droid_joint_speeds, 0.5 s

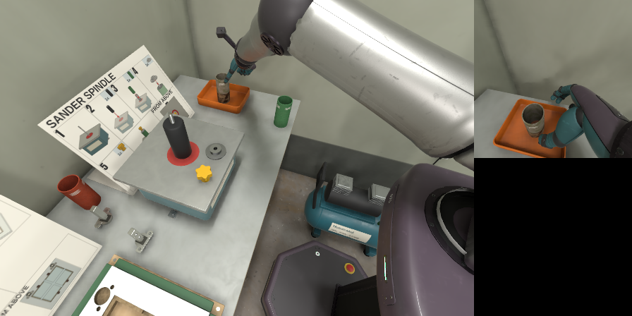R joints 17 78 -38 58 37 10 55, 674 -460 143, 52 -2 -86, -3 -100 0, 76, tips 15 1 124, 24 92 125, 7 92 125, -10 41 66, -22 40 59. Torso joints 815. Base. Camera 316 226 617, 27 -54 -80, -90 -43 -1

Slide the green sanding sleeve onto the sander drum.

[0.16, -0.47, 0.33, 0.89, -0.12, -0.51, -0.19, 0.21, 0.000, 0.000, 0.000, 0.000, 0.000, 0.000, 0.000, 0.000, 0.000, 0.000, 0.000, 0.000, 0.002, -0.002, 0.001, 0.000, 0.000, 0.000, 0.000]
